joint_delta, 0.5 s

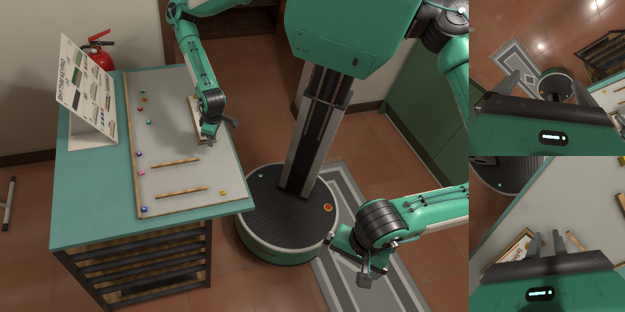R joints -7 57 -44 121 32 -73 -49, 296 -324 81, 0 -1 -100, 98 20 0, 25. L joints 57 41 -61 93 65 -95 44, 630 246 303, 0 1 -100, 0 -100 -1, 110. Torso joints 889. Base. Camera 1039 115 1063, -57 -26 -78, -48 87 6

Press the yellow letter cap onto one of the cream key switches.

R582320536426472359729500 L500500500501500500501500 B500500500
